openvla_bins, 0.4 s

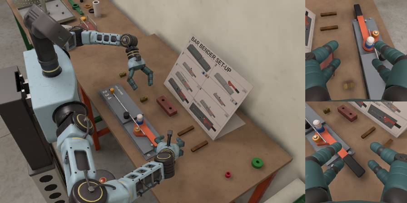R 69 167 1184, 13 -21 97, 99 13 -11, 47, tips 19 -32 131, 19 31 131, -19 30 131, -19 -31 131. L -47 -80 1396, 30 95 -7, -93 27 -25, 60, tips 19 38 131, 19 -38 131, -19 -38 131, -19 39 131. Base. Camera 1145, 0 -68 -73

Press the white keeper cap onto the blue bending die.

128 128 128 128 128 128 107 128 128 128 128 128 128 128 128 128 128 128 128 128 128 128 128 128 128 138 128 128 128 128 128 128 128 128 128 128 128 128 128 128 128
